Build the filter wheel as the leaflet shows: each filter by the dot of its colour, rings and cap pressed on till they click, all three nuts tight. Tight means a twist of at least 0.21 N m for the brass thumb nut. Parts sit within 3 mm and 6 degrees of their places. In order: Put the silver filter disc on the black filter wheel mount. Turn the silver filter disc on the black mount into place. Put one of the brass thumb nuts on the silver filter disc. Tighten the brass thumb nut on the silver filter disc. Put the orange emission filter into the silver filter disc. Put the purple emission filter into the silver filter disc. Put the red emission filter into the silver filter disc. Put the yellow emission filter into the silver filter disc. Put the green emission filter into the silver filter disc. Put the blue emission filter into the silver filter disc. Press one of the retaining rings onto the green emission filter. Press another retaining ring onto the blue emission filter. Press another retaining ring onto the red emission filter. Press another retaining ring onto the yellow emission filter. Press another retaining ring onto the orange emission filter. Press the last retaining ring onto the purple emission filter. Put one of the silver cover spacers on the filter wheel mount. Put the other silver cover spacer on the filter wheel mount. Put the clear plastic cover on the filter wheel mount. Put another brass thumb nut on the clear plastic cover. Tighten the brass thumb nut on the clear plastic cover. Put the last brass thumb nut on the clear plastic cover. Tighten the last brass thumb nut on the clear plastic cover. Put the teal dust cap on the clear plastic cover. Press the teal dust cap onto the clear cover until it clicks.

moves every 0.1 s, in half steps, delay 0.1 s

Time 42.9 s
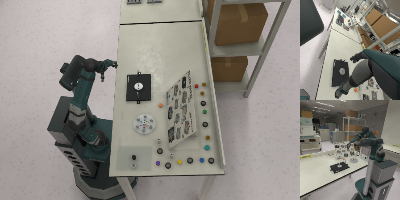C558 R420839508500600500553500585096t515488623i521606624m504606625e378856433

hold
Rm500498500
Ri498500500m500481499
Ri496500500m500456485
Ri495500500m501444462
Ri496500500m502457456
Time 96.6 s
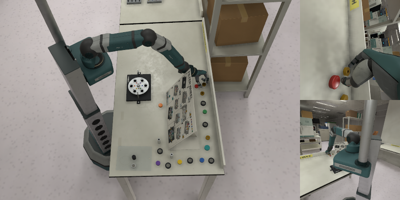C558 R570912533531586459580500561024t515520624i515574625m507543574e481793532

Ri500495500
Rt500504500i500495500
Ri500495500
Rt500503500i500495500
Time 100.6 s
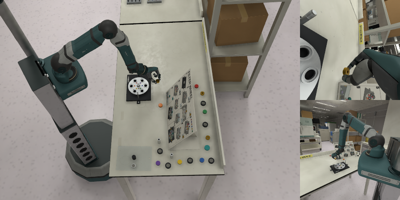C558 R488897531539585466566500575012t515527624i515564626m507544563e429765520

B458500500
B469500500
B481500500
hold
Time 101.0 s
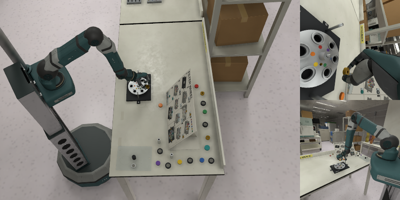C558 R472897521539585466566500575012t515527624i515564626m507544563e414765510

hold
hold
hold
hold
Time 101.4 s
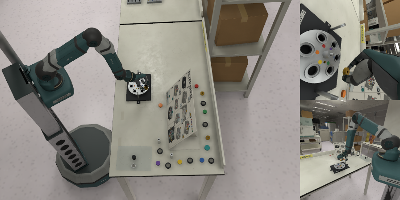C558 R472897520539585465566500575012t515527624i515564626m507544563e412765509

R475486516500496500500
R453476535500490500500
R439468542500488500500
R441472541500488500500
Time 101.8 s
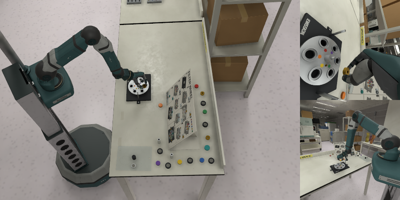C558 R467894523540585467564500577012t515527624i515564626m507544563e410761511

R448498535500488500500
R461522528500490500500
R479520516
R492508507
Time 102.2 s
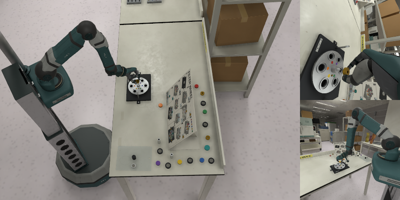C558 R456893531543585470557500582012t515527624i515564626m507544563e406759516

hold
hold
hold
hold
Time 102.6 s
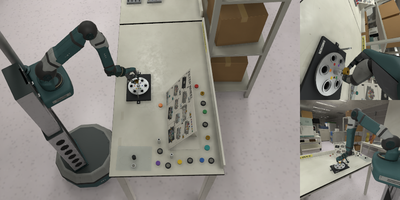C558 R455894532543585471556500583012t515527624i515564626m507544563e407760517

hold
hold
hold
R509500500
R515498499
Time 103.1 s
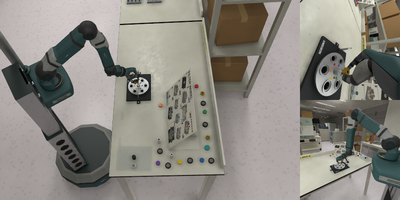C558 R455894532543585471556500583012t515527624i515564626m507544563e407760517

R512498498
hold
R500498500500500500500
hold
R500500500
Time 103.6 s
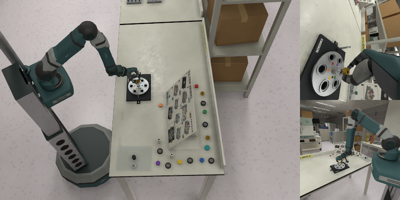C558 R457894531543585470557500582012t515527624i515564626m507544563e407760516

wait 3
R500506500
R500512500
R500514500
R500512500
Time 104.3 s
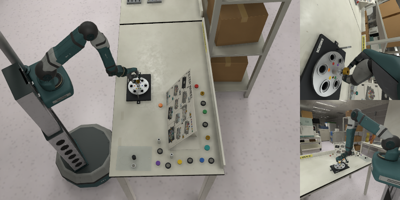C558 R458895531543585470557500582012t515527624i515564626m507544563e408761516

R501506502
R499504503
R497502499
R498502496
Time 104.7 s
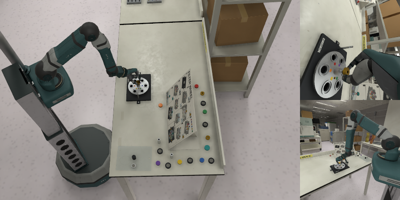C558 R458897532543585470557500582012t515527624i515564626m507544563e409763517

R500502496
R504502498
R504502500
R504502503
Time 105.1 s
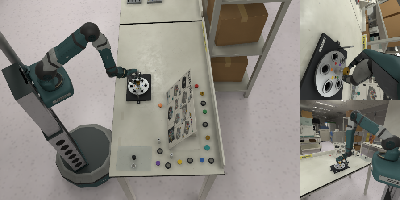C558 R458897531543585470557500582012t515527624i515564626m507544563e409763517

R499504503
R498508501
R498508501
R500506500
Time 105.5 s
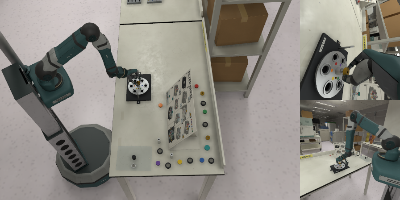C558 R458899531543585470557500582012t515527624i515563626m507544563e410764517

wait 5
Rt500504499i501496499
Rt500499500i500499500
Rt500498500i500502500
Rt500496500i500504500
Rt500490500i500513500m500500502
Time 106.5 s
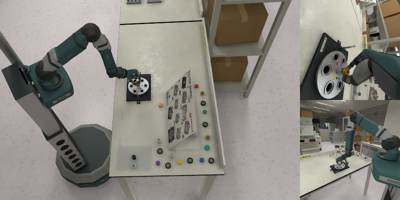C558 R458899532543585470557500582015t515525624i515565626m507544563e410765517

Rt500486500i500516500m500497504
Rt500492500i500512500m499500507
Rm499500506
Rm499501506
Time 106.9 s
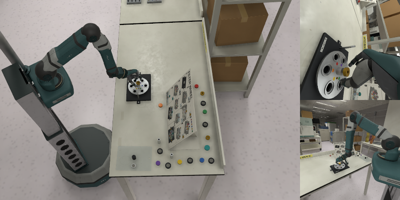C558 R458899532543585470557500582032t515513624i515579626m507542567e410765517

Rm500500505
Ri500499500
hold
hold
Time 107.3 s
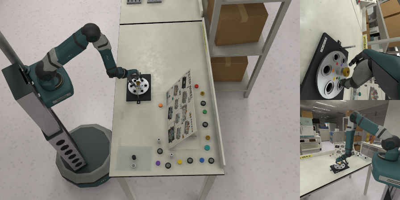C558 R458899532543585470557500582033t515514624i515580626m506543574e410765517

R504498498511518512500
R506498499524534523500
R508496498529542528500
R507498496529544528500
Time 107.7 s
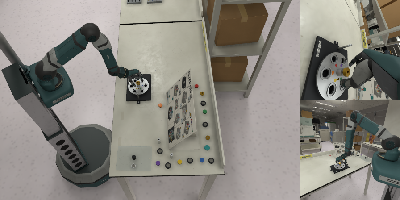C558 R458899531529592475569498572033t515514624i515579626m506543574e409763516

R506498494529544525500
R504498495529546520500
R504498495530546518500
R504498495527544517500
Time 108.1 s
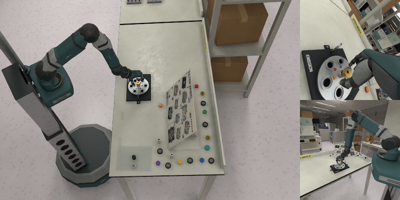C558 R458899531505600492591498541033t515514624i515579626m506543574e409762513

R503498496517528511500
hold
hold
R490504515500496500500
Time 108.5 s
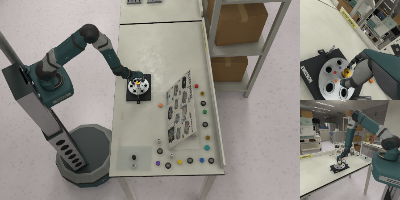C558 R458899531500600500596500530033t515514624i515579626m506543574e409761512

R475504525500492500500
R456504510
R446500488
R471500484
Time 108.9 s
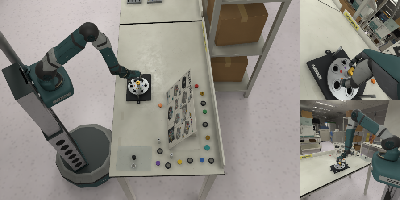C558 R450899533500600500594500533033t515514624i515579626m506543574e408760514

R506500490500502500500
R522502490500504500500
R521500484500504500500i498499499
R515500478500506500500
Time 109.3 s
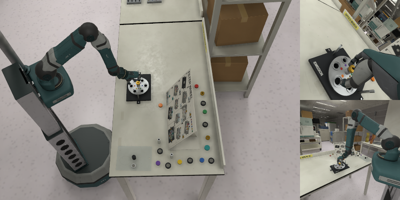C558 R452899532501600500595500532033t515514624i516581626m506543574e408761513

R510500476500506500500
R503500476500506500500i498496499
R494500476i499495500
R487500475500504500500i500494500
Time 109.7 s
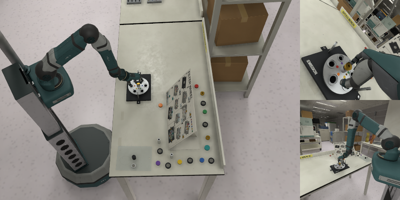C558 R454899528501600500596499528034t515514624i514583625m506543574e409761511

R487500480500504500500i501493500
R515500494i501492500
R542502514i501492500
R528502544498492501500i501497500
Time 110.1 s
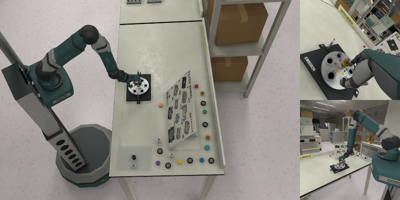C558 R456900526501600500596499527031t515514624i514576625m506543574e410761510

R492500561498486501500i501502500
R460498535500490500500
R447498499i500503500
R472500486
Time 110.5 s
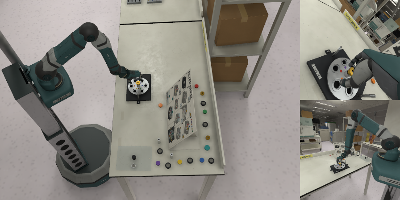C558 R452900533500600500594500533032t515514624i515578625m506543574e408761514

R506502490500502500500
R520502491500504500500
R521500484500506500500
R515500478500506500500i498500500
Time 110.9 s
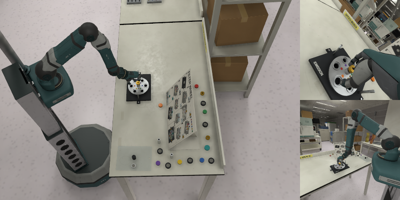C558 R452900532501600500595499532033t515514624i516580625m506543574e408761514

R509502475500506500500
R503502476500506500500i498497500
R496500475i499495500
R487500475499504503500
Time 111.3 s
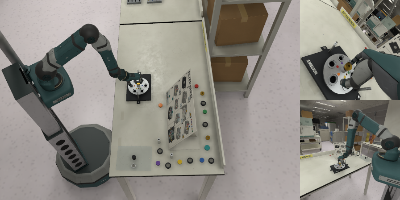C558 R453900527501600500596499528035t515514624i514583625m506543574e409761511

R486500478501504502500i500493500
R515500494i501492500
R542500514500500500500i501492500
R530502543500492500500
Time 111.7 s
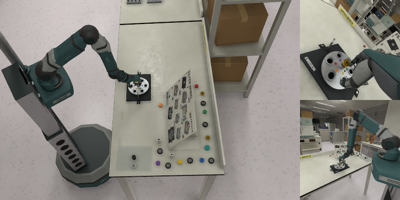C558 R454899526500600500596500526032t515514624i514577625m506543574e409760510

R494502560500486500500i501502500
R458500536500488500500
R445498500i500503500
R472498486500502500500i500502500
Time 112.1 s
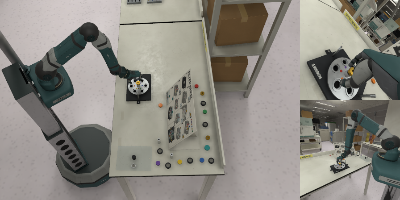C558 R450900533500600499594500533032t515514624i515578625m506543574e408761514

R508500489
R522502490500504500500
R521500484500506500500
R515500478500506500500i498500500
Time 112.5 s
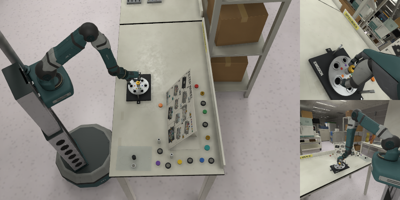C558 R452900532500600500595500532033t515514624i517580626m506543574e408761514

R510500476500506500500
R503502476500506500500i498497500
R496502475i498496499
R487500475500504500500i499495499
